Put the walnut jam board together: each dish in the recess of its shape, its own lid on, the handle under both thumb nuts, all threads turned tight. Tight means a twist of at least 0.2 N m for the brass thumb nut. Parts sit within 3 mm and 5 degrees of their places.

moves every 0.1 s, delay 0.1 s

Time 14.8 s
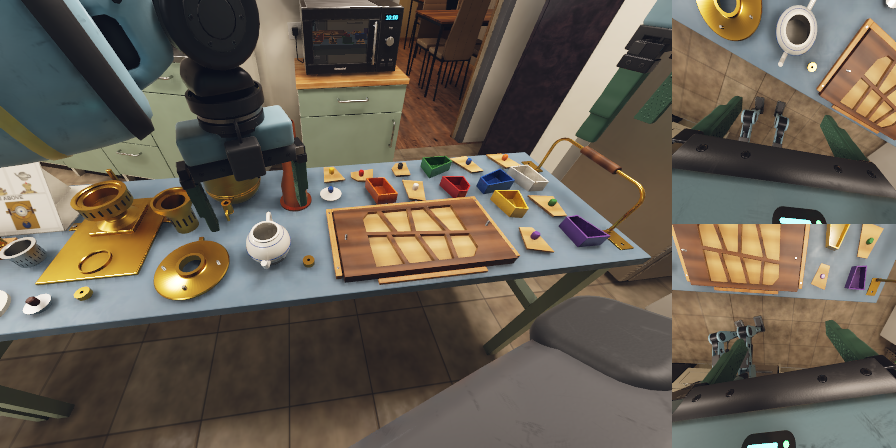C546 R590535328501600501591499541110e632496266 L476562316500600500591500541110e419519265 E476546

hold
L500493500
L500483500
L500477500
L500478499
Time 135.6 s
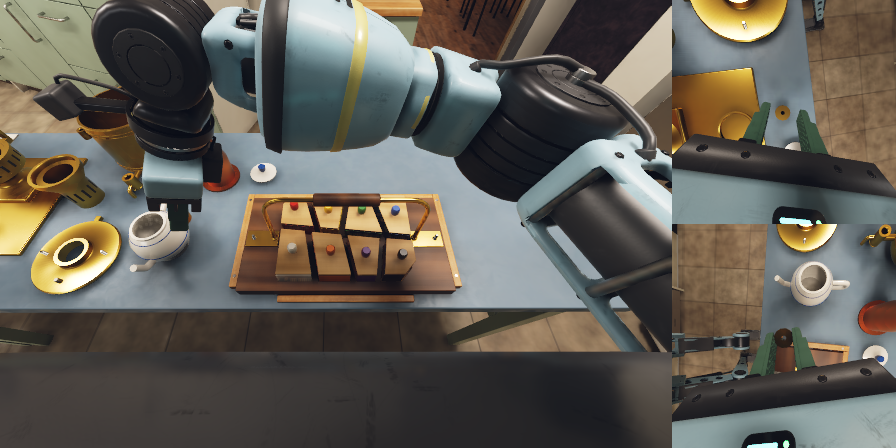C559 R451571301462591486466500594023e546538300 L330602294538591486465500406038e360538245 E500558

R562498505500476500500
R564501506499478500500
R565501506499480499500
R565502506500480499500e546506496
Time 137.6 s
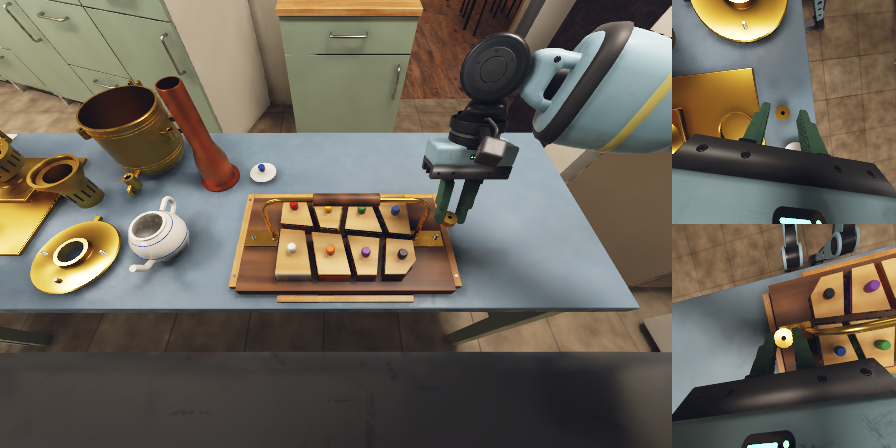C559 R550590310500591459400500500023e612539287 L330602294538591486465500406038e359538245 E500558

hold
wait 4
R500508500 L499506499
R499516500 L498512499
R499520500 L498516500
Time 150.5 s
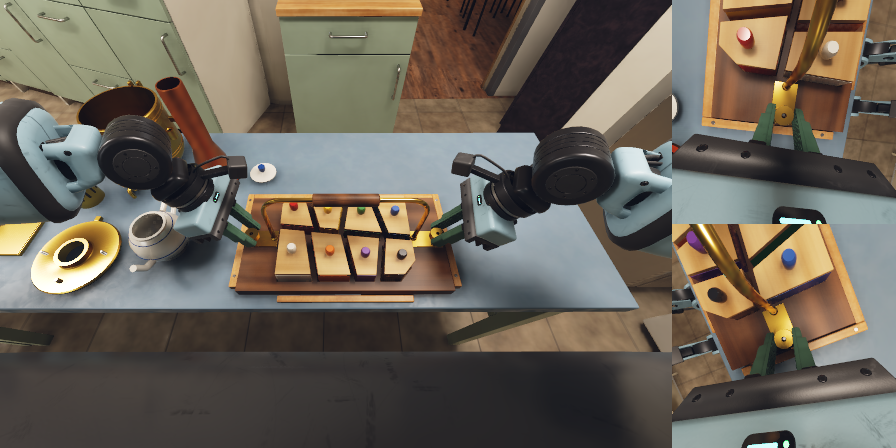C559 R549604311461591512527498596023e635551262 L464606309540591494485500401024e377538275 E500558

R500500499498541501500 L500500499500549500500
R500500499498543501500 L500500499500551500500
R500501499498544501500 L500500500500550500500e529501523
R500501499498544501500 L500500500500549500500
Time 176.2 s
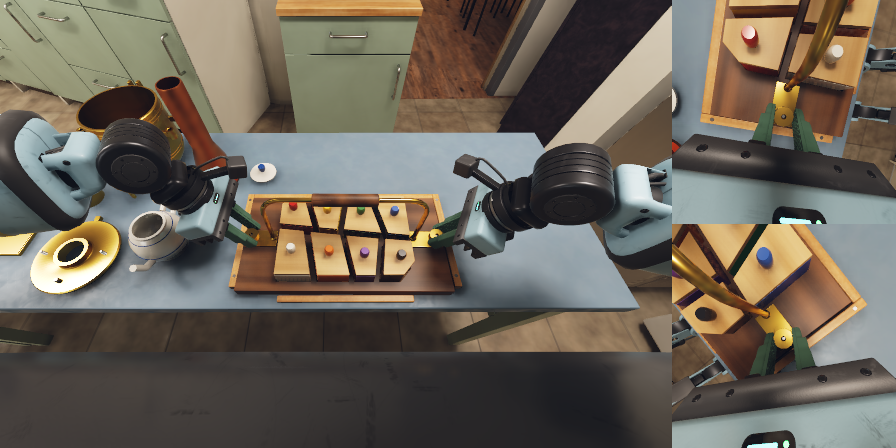C559 R549606311466591523552499585023e635555260 L464606309541591496490500400025e376545273 E500558

R500500500499544500500 L500500500500549500500e524499524
R500500501499545500500 L500500500500549500500
R500500501499541500500 L500500500501550500500
R500500500499534501500 L500500501501552500500e532499524
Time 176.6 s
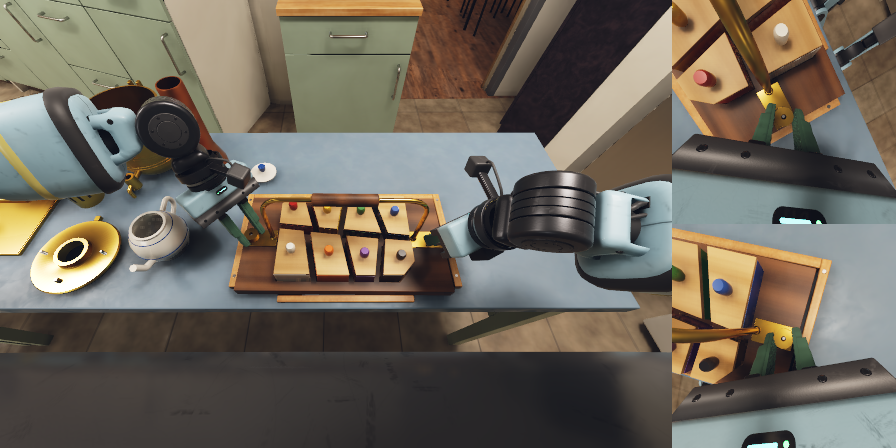C559 R549605311486591539594499535023e630562265 L464606309529591470428500431025e385545282 E500558

R500500500499524501500 L501500501501548500500
R500500500499511501500 L501500502501536500500
L502500502501524500500
L502499502501511500500
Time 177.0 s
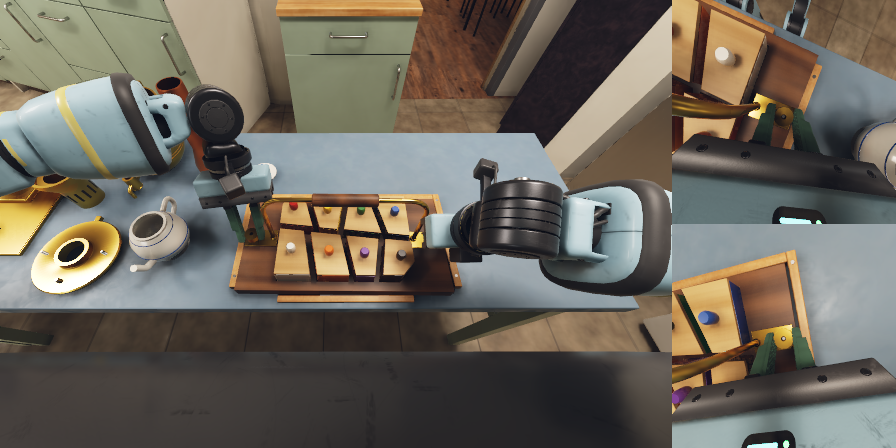C559 R550606311500591542600499500023e624566270 L463607308504591459400500491025e396545290 E500558

hold
hold
L503500501501487500510
L503500502501473500506e486499492
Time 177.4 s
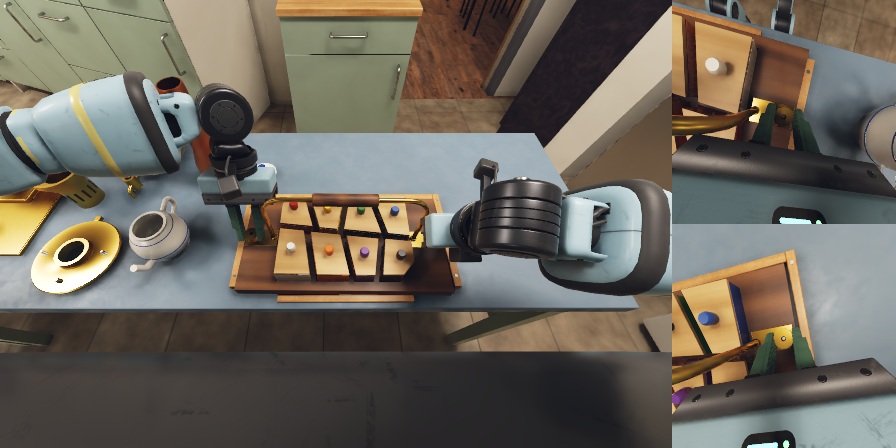C559 R550606311501591542600499500023e624566270 L463607308500591459400500501025e398545291 E500558

L503500502501460500500
L501500501500451500500
L501500500500446500500e467499475
L500500501501447500500
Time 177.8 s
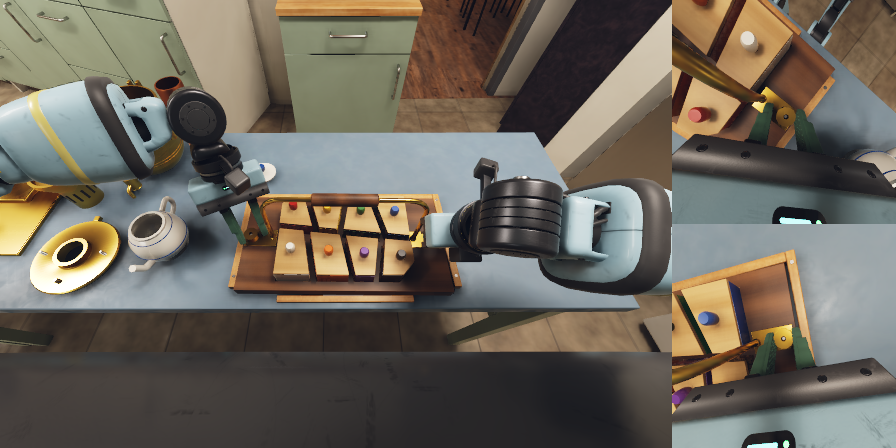C559 R549605311500591541600500500023e623566270 L464606309521591465414500448031e389546285 E500558

L500500502501449500500
L500500502500451500500
L500500501500455500500e484496483
L500501501500458500500
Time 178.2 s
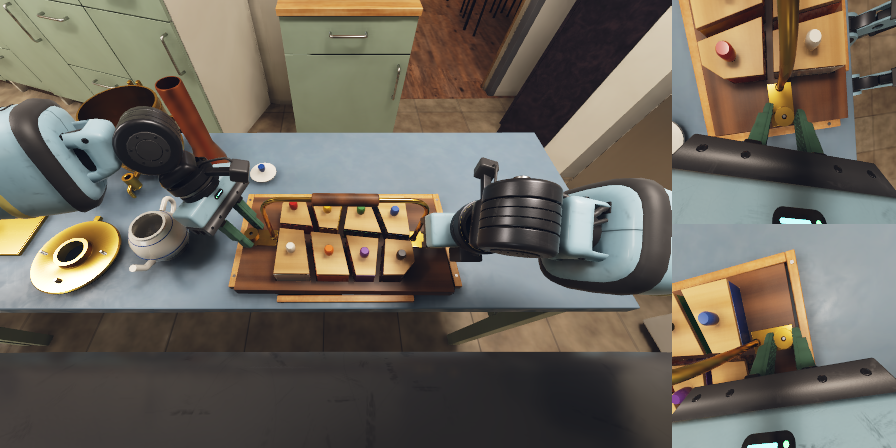C559 R550605311500591541600500500023e624566270 L464606309538592487466501406031e378545275 E500558

L499500501500460499500
L499500501500462499500
L500500501500463500500
L500501501500462500500e503501504
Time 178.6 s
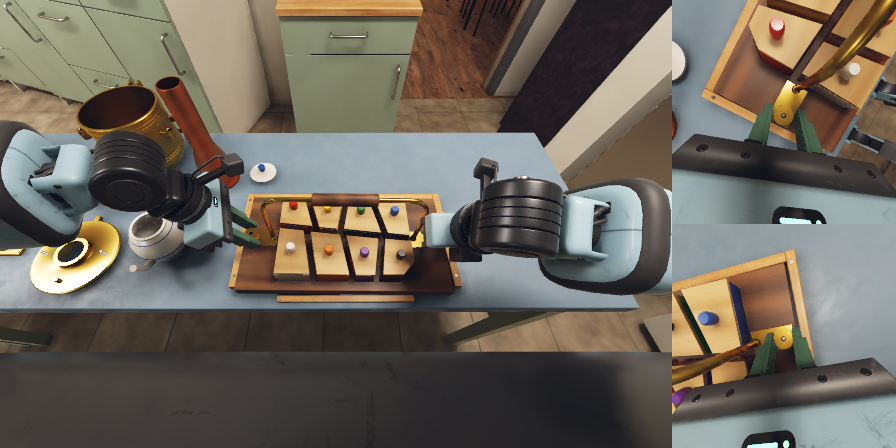C559 R550605311500591541600500500023e624566270 L464606310538591514534501406031e374544270 E500558

L499500501500460500500
L499499501500460500500
L499500501500465499500
L500500501501474499469
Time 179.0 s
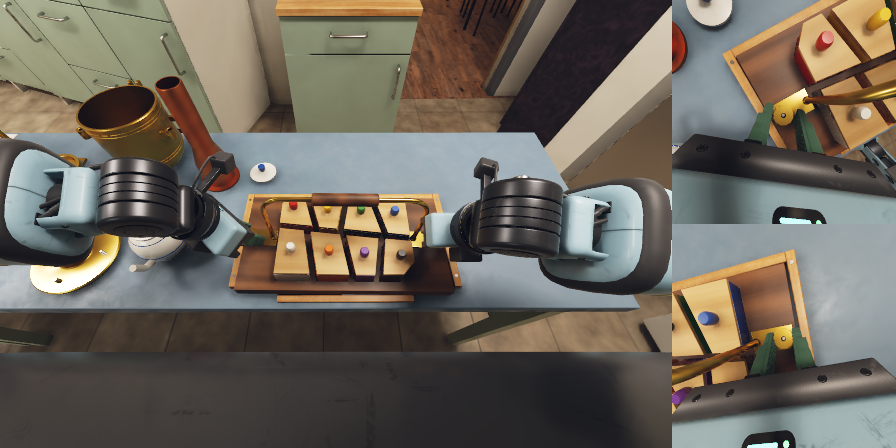C559 R550605311500591541600499500023e623566270 L464606310524592532579500439031e376546273 E500558

L500500500500494500500
L501500499500515500500
L501500499499530500500e489490489
L501500499499538501500
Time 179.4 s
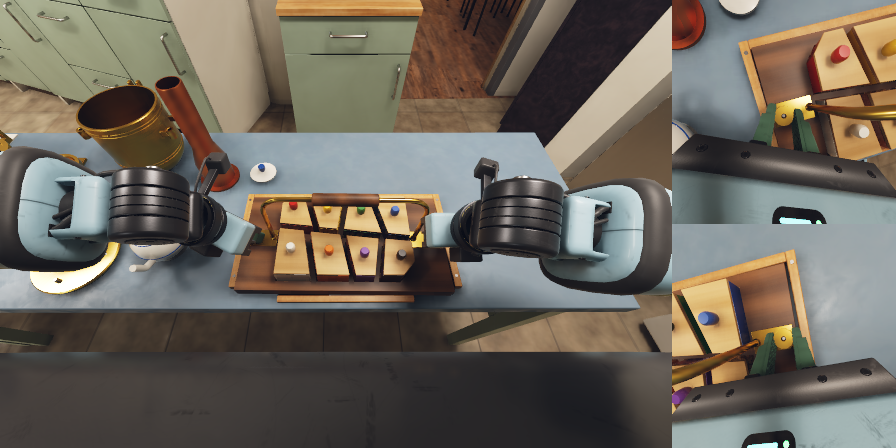C559 R550605311500591541600499500023e624566270 L464606310521591535586500448023e377548274 E500558

L501500498499540501500
L501500498500538500500
L501500498500537500500
L501500499500538500500e503496504
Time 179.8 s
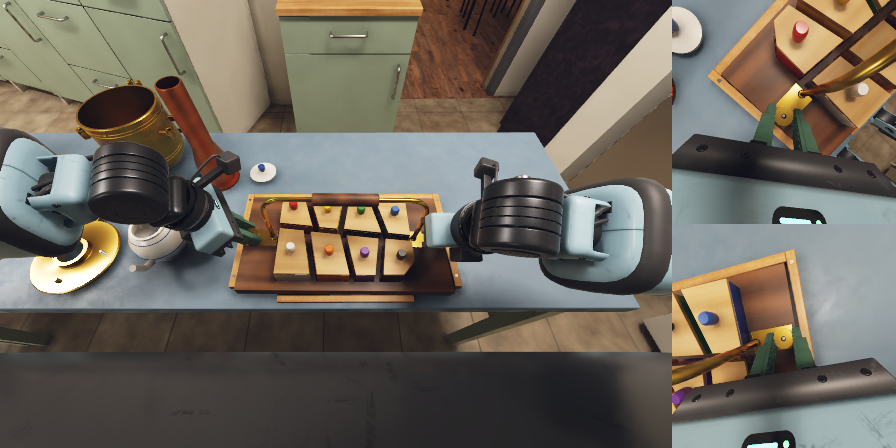C559 R550605311500591541600499500023e624566270 L464606310536591519545500411023e374544270 E500558

L501500499499540500500
L501500499499541501500
L500500499500544500500
L500500499500547500500e519500520
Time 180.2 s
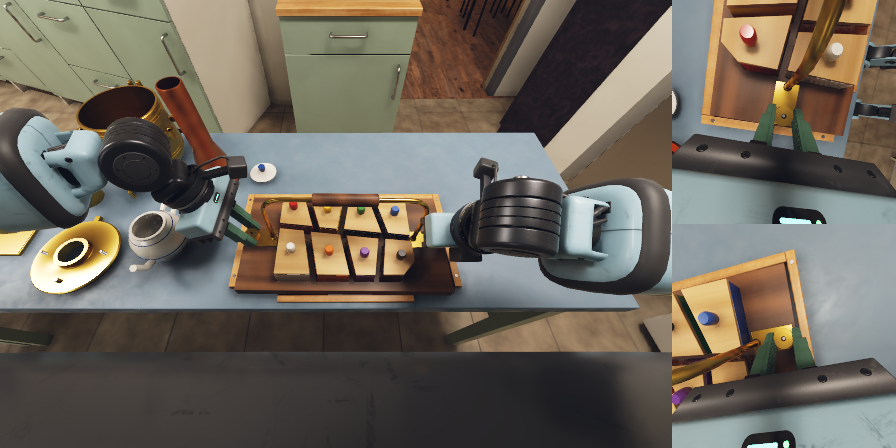C559 R550605311500591541600499500023e624566270 L464606309540591495488500401023e376544274 E500558

L500500499500550500500
L500500499500552500500
L501499500500545500500e528500523
L501499500500534500500
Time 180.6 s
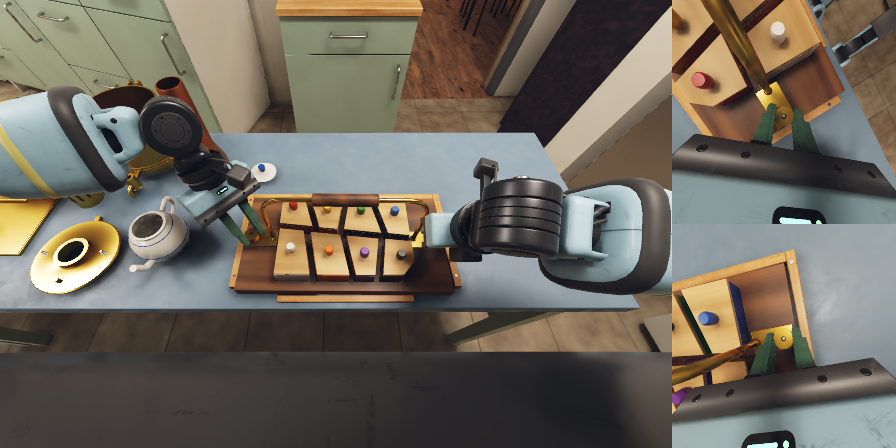C559 R550605311500591541600499500023e624566270 L464607309527591469425500434023e386545283 E500558

L501499501500519500500
L501499501500508500500
L502499501
hold
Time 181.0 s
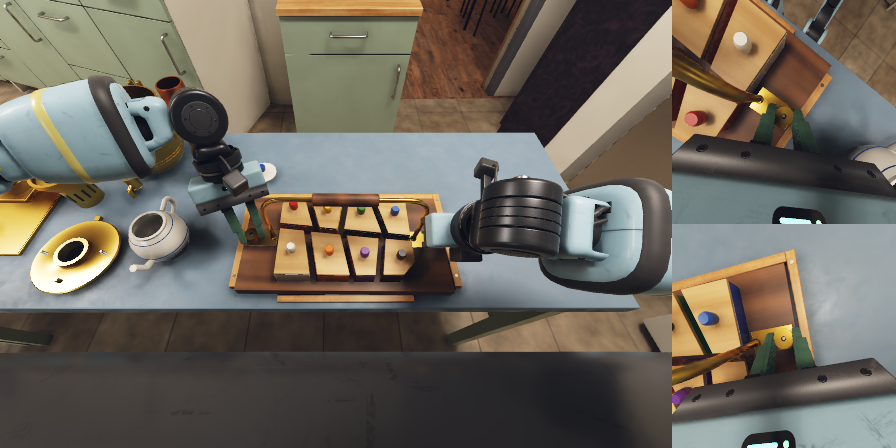C559 R550605311501591541600499500023e624566270 L463606309516591462408500462023e391544287 E500558

R499500500500500501510 L502499501500500500510
R499500500500500501508 L502499501500500500508
hold
hold
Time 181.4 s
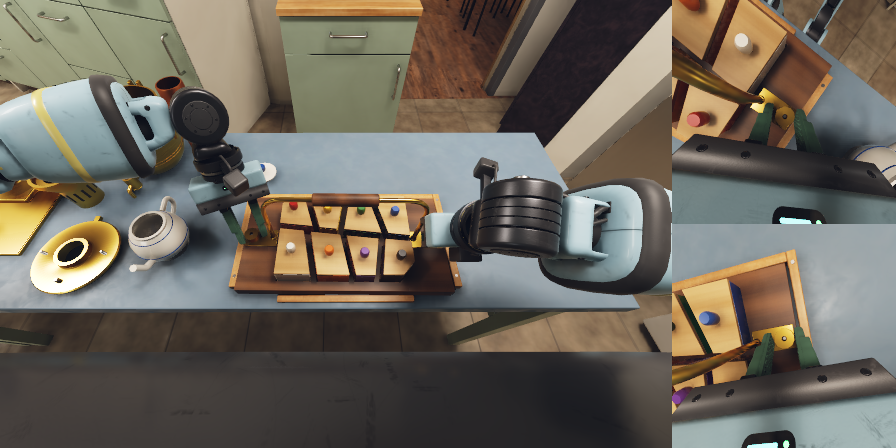C559 R549605311500591541600500500030e624566270 L464606309516591462407501462030e392544287 E500558

R500500500500499500500
R500500500500489500500 L499501500500491500500
R500500500500477500500 L500501500500480500500
R499499500500466500500e520483483 L500500500500470500500e481498487
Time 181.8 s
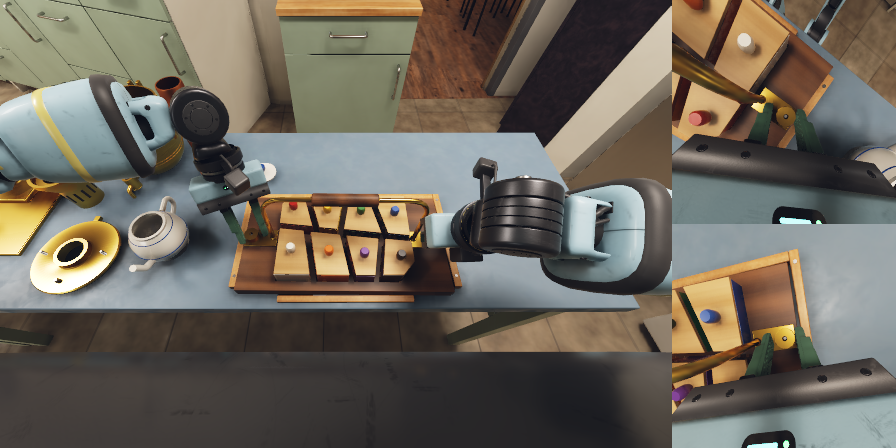C559 R549605311497591541600500507031e625566269 L464606309518591463409500458031e391544286 E500558

R499499500500459500500e522477483 L500500501501462500500
R499500499500457501500 L500500501501459500500
R499500499501457501500 L500500501500458500500
R500499500501458501500 L500500501500459500500
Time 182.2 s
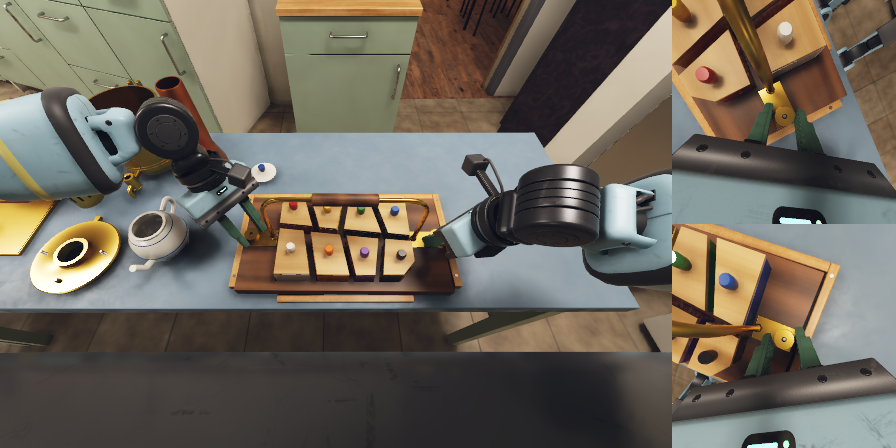C559 R549605311476591533581500559031e633558262 L464606309533591477443501418031e382544279 E500558

R500500500501458500500 L500500501500461500500e486496485
R500500500501458500500 L500500501500464500500
R500500500500457500500 L500500502500467500500
R500500499500456500500e490498516 L500501501500469499500
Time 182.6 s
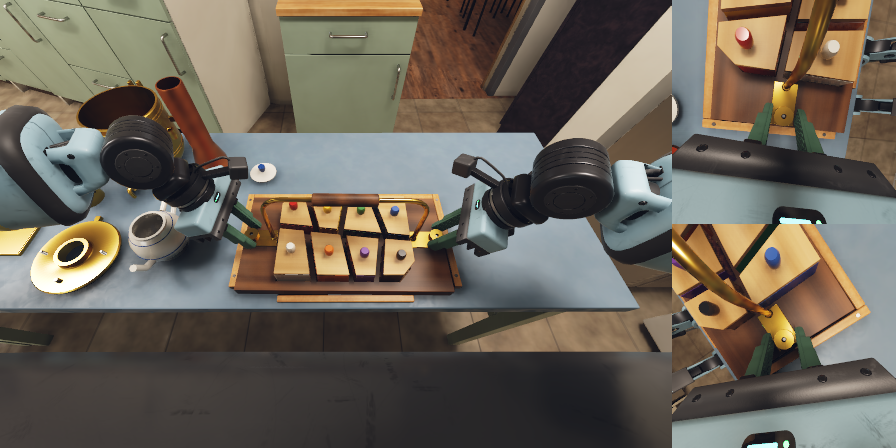C559 R549605311461591513531500595031e634555261 L464606309540592499497501400031e375543273 E500558

R499500499501453500500 L500501501500475499500
R500500499501450500500 L499500500500482500500
R501501499501453500500 L500500500500489500500
R501500499500462500500 L500500500500495500500
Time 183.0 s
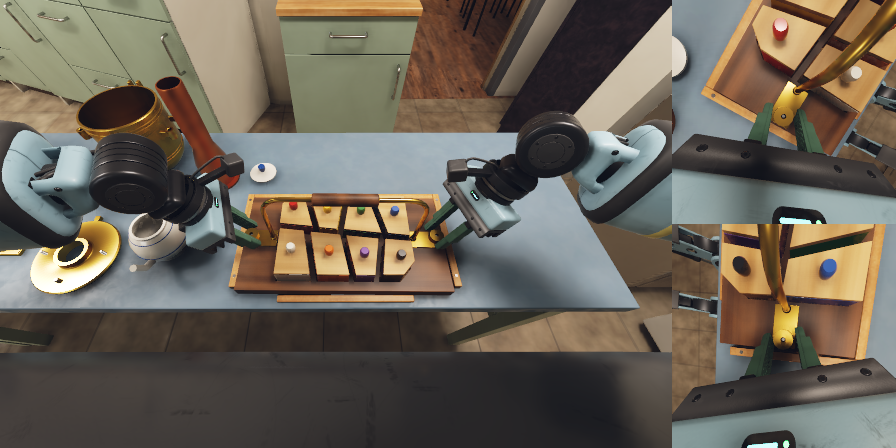C559 R549605310462591485462500593031e628556269 L464606310538591514534500406031e374544271 E500558

R500500500500475500469 L500500500500499500469
R500500500500488500500
hold
hold
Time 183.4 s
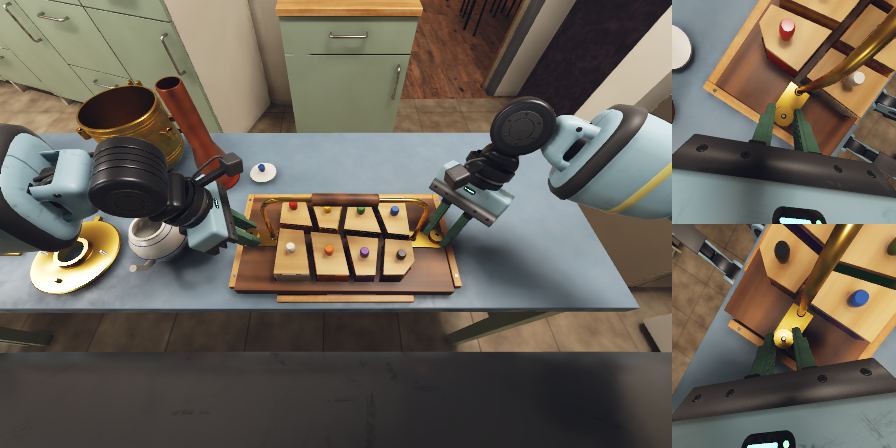C559 R549605310471591471430500571024e623557275 L464606310538591516538500407025e374544270 E500558

R499500501501505500500e504496498 L500500500500504500500e501496501
R499500501501513500500 L500500500500511500500
R499500501500523500500 L500500499499519500500
R499500501500531500500 L500500499499527500500
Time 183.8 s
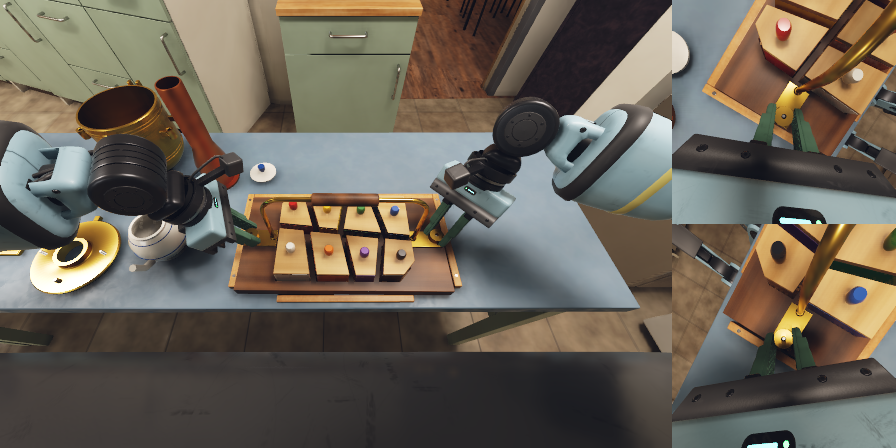C559 R549605310469591473435500576023e624556274 L464606310539591513531500405023e373543271 E500558

R499500501500536500500 L500500499500534500500
R499500501500537500500 L500500499500537501500
R499500501500532500500 L500500499500535501500e514499515
R499500501500525500500 L501499499500530500500
